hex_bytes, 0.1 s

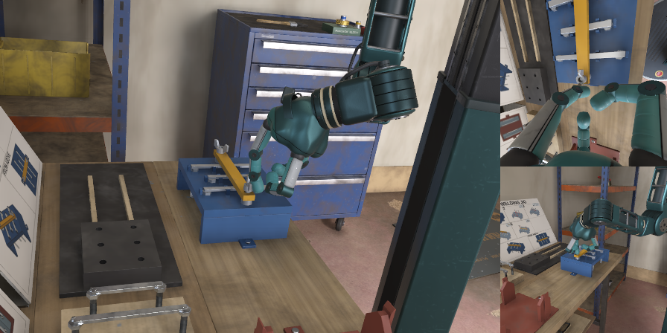R 57 338 709, -40 91 12, 87 42 -25, 12, tips 0 3 151, 17 10 112, -17 10 113. Base. Camera 442, 5 40 92, 99 -13 0

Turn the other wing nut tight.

7F37BA81E800800800ECD800800800800800800800800800800800800
